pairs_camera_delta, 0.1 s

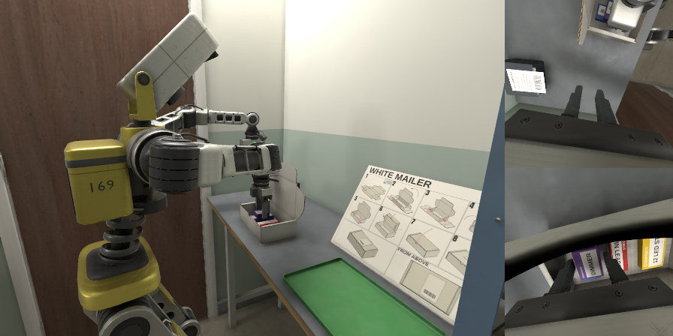R 39 188 1033, 1 97 22, 36 20 -91, 53. L 2 -20 1165, 2 97 23, -93 10 -36, 25. Base. Camera 455, -1 -97 -23

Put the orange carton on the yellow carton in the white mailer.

R: position x=+2 y=-40 z=-15 | L: position x=+0 y=+0 z=+0 | base forward=+0 left=+0 turn_left=+0.0
